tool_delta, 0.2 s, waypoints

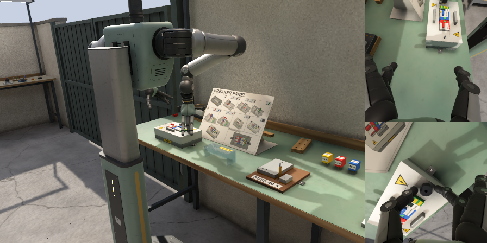R 5 516 1523, 0 100 0, -15 0 -99, 34, tips 0 -27 145, 23 98 133, 0 25 147, -23 97 134. L -180 450 1850, 46 73 -51, -75 2 -66, 123, tips 0 71 145, 23 -103 129, 0 -70 147, -23 -102 129. Base. Camera 603, -2 29 96, 100 6 0

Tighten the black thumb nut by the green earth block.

R500500500500500466491t500506500i500505496m500495500r500506495 L500500500500500500499t500500500i500501500m500500500r500500500 B500500500
